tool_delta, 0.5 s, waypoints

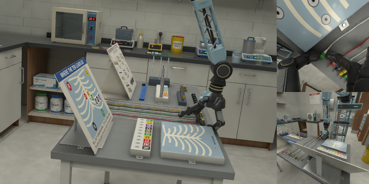R 349 493 1465, -9 99 8, -70 -12 71, 13, tips 0 -20 157, 30 125 157, 0 17 160, -30 125 156. Camera 1298, 2 24 97, 100 -9 0

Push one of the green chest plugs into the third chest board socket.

R500500502500500500487t500511494i500493506m500478487r500493506
